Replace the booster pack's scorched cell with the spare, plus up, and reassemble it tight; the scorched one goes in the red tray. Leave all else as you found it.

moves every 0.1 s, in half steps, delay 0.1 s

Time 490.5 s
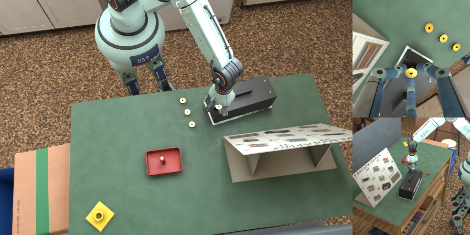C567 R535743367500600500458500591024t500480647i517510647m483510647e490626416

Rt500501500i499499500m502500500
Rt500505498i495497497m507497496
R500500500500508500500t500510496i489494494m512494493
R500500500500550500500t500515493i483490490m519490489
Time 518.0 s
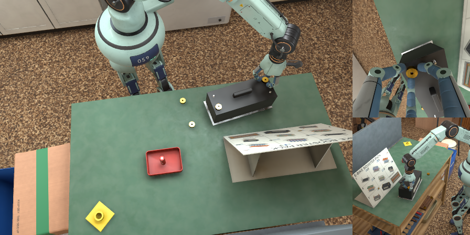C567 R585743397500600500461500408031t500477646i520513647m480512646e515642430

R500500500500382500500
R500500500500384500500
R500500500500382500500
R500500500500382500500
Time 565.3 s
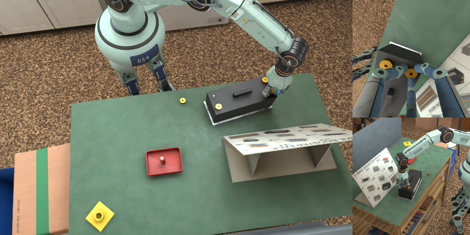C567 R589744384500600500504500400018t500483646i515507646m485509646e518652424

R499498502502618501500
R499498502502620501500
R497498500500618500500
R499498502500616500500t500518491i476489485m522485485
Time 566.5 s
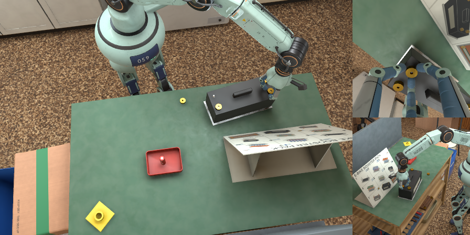C567 R589743384500600500415500447028t500478646i519511647m481511646e518652424

R500500500501384498500i502501500
R500500500501384498500t500499500m499500500
R498500499498382499500
R500500500498382499500
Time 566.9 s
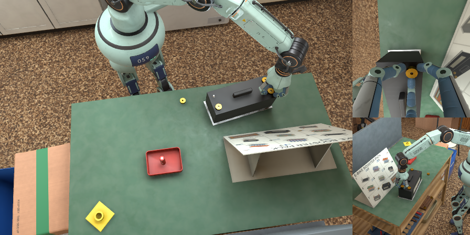C567 R589743384500600501487500401030t500478646i520511646m480512646e518652423

R500500500500382500500t500499500
R500500500500384500500
R501500498500384500500
R500500500500384500500
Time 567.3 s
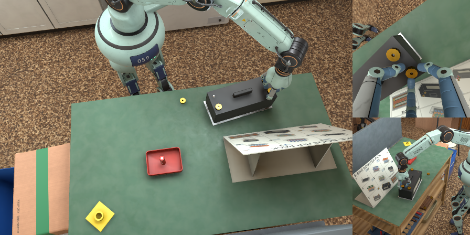C567 R589744384500600500570500429031t500476646i521512646m480512646e518651424

R500500500500384500500
R500500500498382499500
R500500500498382499500
R500500500500384500500
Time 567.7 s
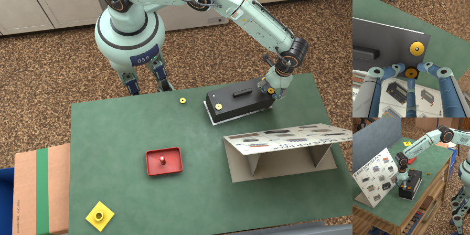C567 R589744384500600500600500510031t500476646i521512646m480512646e518651424

R500500500500382500500
R500500500498382499500
R500500500498382499500
R500500500500382500500
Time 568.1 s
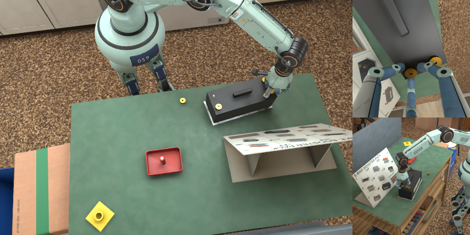C567 R589743384500600500545500590031t500476646i521512646m480512646e518651424

R500500500500384500500
R500500500498382499500t500504500i496498500m504498500
R500500500498382499500
R500500500500392500500t500504500
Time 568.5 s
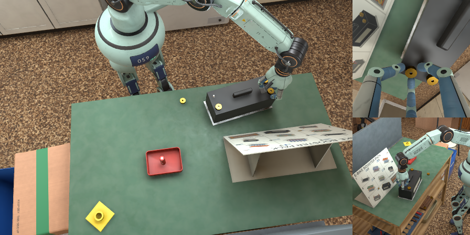C567 R589744384500600500468500595030t500477646i520512646m480511646e518651424

R500500500500434500500t500504500i496498500m504498500
R500500500500478500500t500499500i496498500m504498500
Rt500499500m499500500
Rt500509496i490494494m511494494
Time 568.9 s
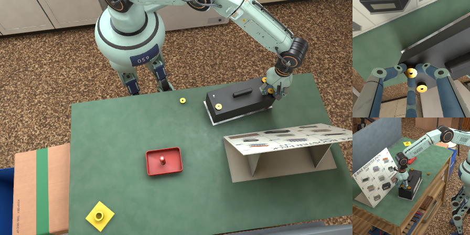C567 R589743384500600500425500566023t500480647i516510647m483509647e518652423

R500502500500508500500t500520491i478487486m522488486
R500500500500550500500t500520490i477487484m524487485
R500500500500594500500t500517491i479488486m521488487
R500500500500614500500t500518491i477487485m522488486
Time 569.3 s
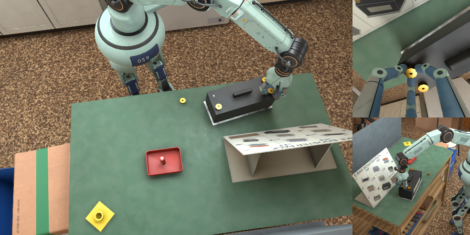C567 R589744384500600500445500584019t500482646i515508646m485508646e518651424

R500498500500616500500t500520489i475486482m525487483
R500498500500618500500t500522488i473484480m528486481
R500500500502620501500t500523487i471483478m529485479
R500500500502620501500
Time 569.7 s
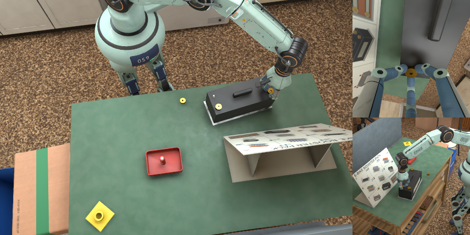C567 R589744384500600500530500595018t500482646i514509646m485508645e518652424

R499498502500618500500
R499498502500616500500i472483479
R499500502502614501500
R499500502502598501500
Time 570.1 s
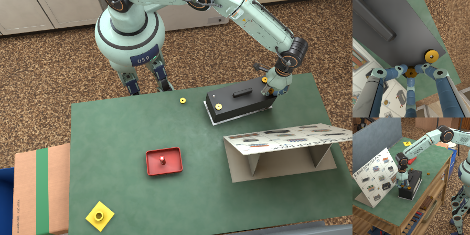C567 R589744384500600500593500536018t500482646i514509646m485507645e518652424

R499498502500582500500
R499498502500574500500
R499498502500572500500
R499498502500572500500m529486479
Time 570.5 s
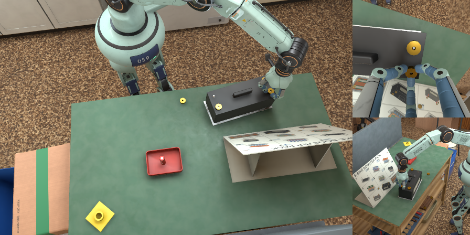C567 R589744383500600500597500474018t500482645i515509646m485508645e518652424

R500498503500572500500
R500498503500572500500
R502498501500572500500
R500498500500572500500i469487478m527482479
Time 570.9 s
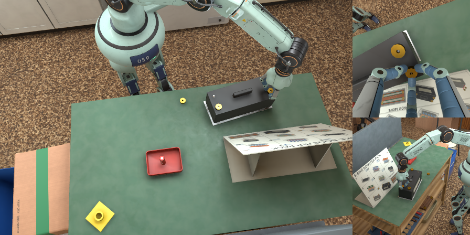C567 R589744384500600500574500432018t500483645i516506646m487511645e518652424

R500498500500572500500
R500498500500574500500t500516492i473496485m518480486
R500498500500572500500t500514493i474498487m515480488
R500498500500572500500i474499487
